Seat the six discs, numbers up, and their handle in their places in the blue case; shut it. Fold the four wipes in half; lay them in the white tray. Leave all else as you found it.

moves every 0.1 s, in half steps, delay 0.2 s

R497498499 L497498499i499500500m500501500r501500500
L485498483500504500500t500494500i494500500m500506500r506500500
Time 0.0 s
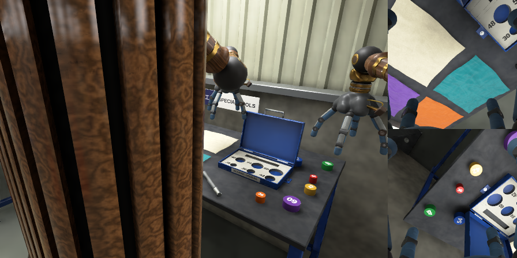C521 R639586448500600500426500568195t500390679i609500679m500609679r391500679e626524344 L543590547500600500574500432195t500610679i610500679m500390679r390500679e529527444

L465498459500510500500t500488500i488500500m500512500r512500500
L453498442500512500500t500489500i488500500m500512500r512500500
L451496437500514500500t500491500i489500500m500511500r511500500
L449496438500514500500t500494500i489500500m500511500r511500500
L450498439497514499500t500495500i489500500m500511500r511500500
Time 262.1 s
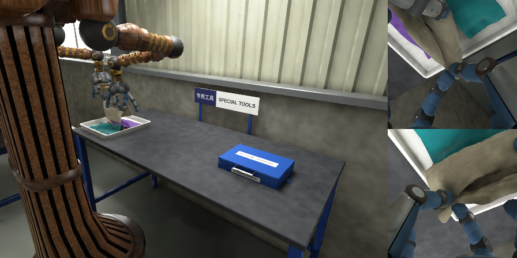C521 R385607619503600507537493592000t500490675i616500677m500510674r384500677e474512569 L349598649504600506452507413000t500507675i616500677m499490672r384500677e245514627

R495520498e489512505 L496520500
R493518499 L493518499
L495510498502500499500
R499502498
hold
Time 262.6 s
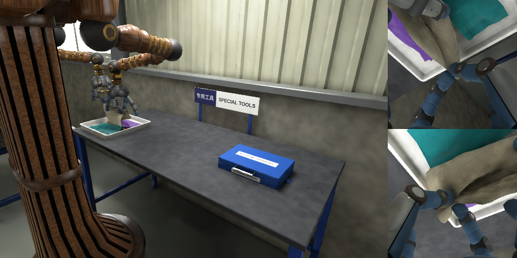C521 R384613620503600507537493593000t500490675i616500677m500510674r384500677e472515570 L348604650503600506452507413000t500507675i616500677m499490672r384500677e245517626

hold
hold
L501498497
R502498495 L503498497
L504498494
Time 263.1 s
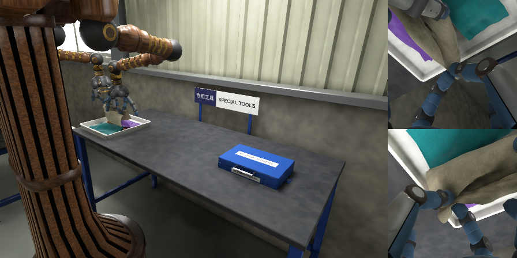C521 R384613620503600507537493592000t500490675i616500677m500510674r384500677e472516570 L348604650503600506452507413000t500507675i616500677m499490672r384500677e244517625

hold
hold
hold
hold
hold
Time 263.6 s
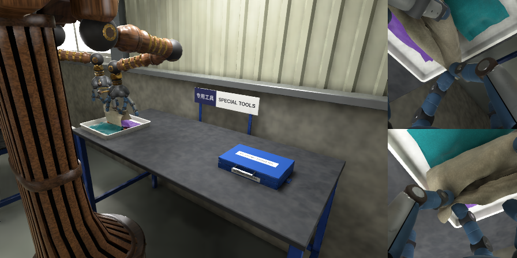C521 R385613620503600507537493592000t500490675i616500677m500510674r384500677e473516570 L348604649503600506452507413000t500507675i616500677m499490672r384500677e245517626

hold
hold
hold
R504500500509500496500 L503498501508500494500
R506502504518500492500 L504500505517500490500
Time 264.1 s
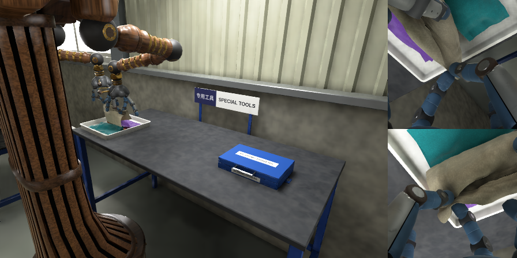C521 R385613620503600507537493592000t500490675i616500677m500510674r384500677e473516570 L348604649503600506452507413000t500507675i616500677m499490672r384500677e245517625

R506504504523500492500 L504500505519500489500e480510472
R503504503521500493500 L506500504519500489500e485494481
R505508502517500494500 L503506503518500492500e487488486
R504514500515500493500 L503510501516500491500e489490485
R501514497515500493500 L502510499512500492500e490494487
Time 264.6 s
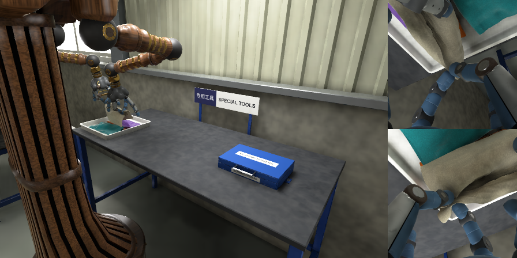C521 R386614622509597522536476590000t500491675i616500677m500510674r384500677e473514570 L350605652512597521453524415000t500507675i616500677m499491672r384500677e241518620

R498514495513500494500 L500508496511500495500e488498488
R493510490507498497500 L495508489507500497500e490490492
R491508484 L490506483504498498500e491482495
R490506483 L486506480e494480496
R490506483500498500500 L486508480500498500500e497480499
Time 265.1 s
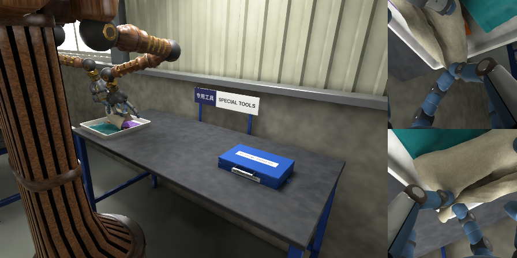C521 R386618622513594532535466587000t500491675i616500677m500510674r384500677e471516571 L349608651517594530455534418000t500507675i616500677m499491672r384500677e238516617

R488508483 L486514478498496501500e496472506
R487512482500498500500 L483518477498496501500e501466511
R486512480500496500500 L482520475498496501500e505462515
R486512478 L481522473498496501500e507464516
R485514476501496502500 L481524473496496502500e509474516
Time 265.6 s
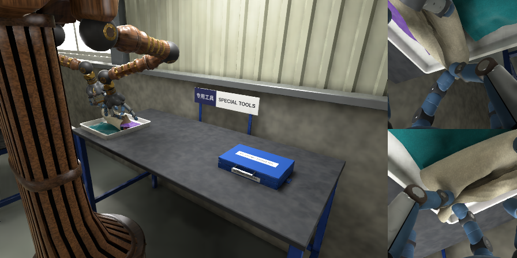C521 R383621617513594532533466588000t500491675i616500677m500510674r384500677e469518571 L345612646516594530457534416000t500507675i616500677m499491672r384500677e237510617

R485518476498496501500 L481526473495496502500e502492505
R486518478498496501500 L481526473495494502500e498508496
R485516481498496501500 L481528473496494502500e500496504
R484518479496496502500 L481528473495496502500e510484517
R486520478496496502500 L479528474491496504500e511490515
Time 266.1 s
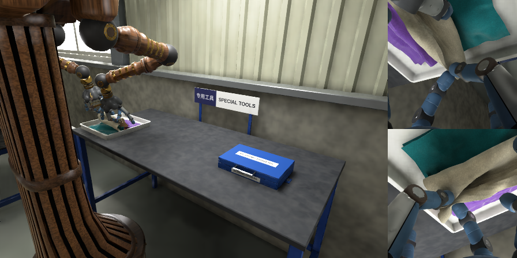C521 R379625613511594532530467589000t500491675i616500677m500510674r384500677e466522572 L340618640513595528460531413000t500507675i616500677m499491672r384500677e238506619

R486522478496494502500 L481530473491496504500e502502505
R486520478496494502500 L483530473491496504500
R487514482496496502500 L483524477493496503500
R489512485496498502500 L485520481493496503500
R490512487495498502500e488506503 L487520482493496503500
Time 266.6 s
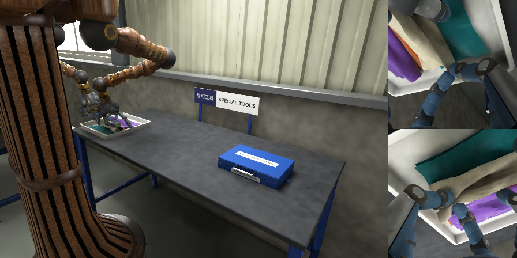C521 R374631607508595529527470592000t500491675i616500677m500510674r384500677e464526572 L335627633509597522463523410000t500507675i616500677m499491672r384500677e239506620

R492510486495498502500 L490520483493496503500
R495506489496498502500 L492514486495498502500
R496506491498498501500 L493510490496500502500
R497506493498498501500 L493508490496500502500
R497506493498498501500 L495508489496498502500
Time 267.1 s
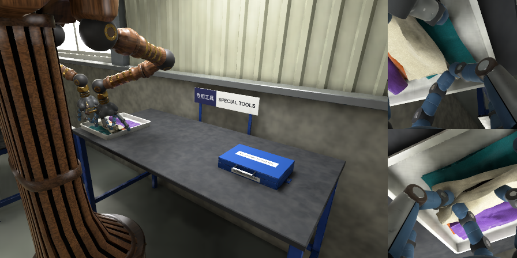C521 R372634604506597525525475593000t500491675i616500677m500510674r384500677e463527572 L331633629506599515466517408000t500507675i616500677m499491672r384500677e239509620

L497504493496498502500
hold
hold
hold
hold
